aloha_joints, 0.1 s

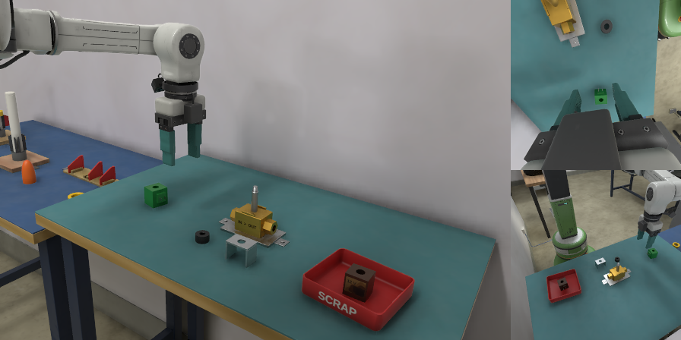R joints -67 81 93 80 -82 -85 79, 819 217 140, 0 -1 -100, -100 4 0, 60. Torso joints 516. Camera 183 -419 460, 76 54 -36, 59 -81 5
[-1.171, 1.415, 1.630, 1.398, -1.434, -1.486, 1.377, 0.64, 0.516]

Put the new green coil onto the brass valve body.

[-1.198, 1.412, 1.650, 1.258, -1.444, -1.446, 1.653, 0.64, 0.516]
